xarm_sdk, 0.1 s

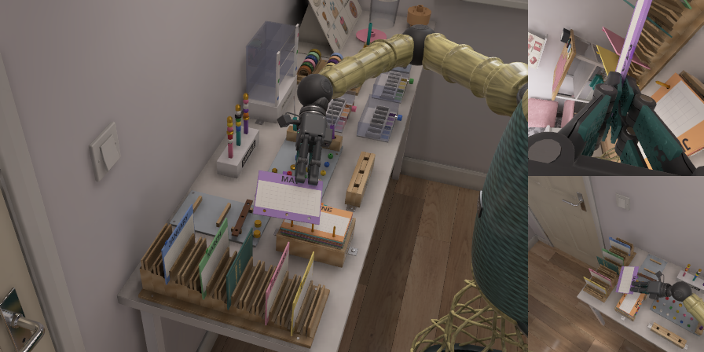R 576 -20 192, -10 90 -43, 24 -40 -89, 2. Base. Camera 425 1062 1091, 17 -75 -64, -97 -23 1
arm.set_servo_cartesian([575.8, -20.0, 191.8, -115.9, -10.2, 11.2])
arm.set_gripper_position(15)
base.move(0.0, 0.0, 0.0)

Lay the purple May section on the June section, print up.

arm.set_servo_cartesian([546.5, -37.5, 172.6, -109.8, -6.3, 4.4])
arm.set_gripper_position(0)
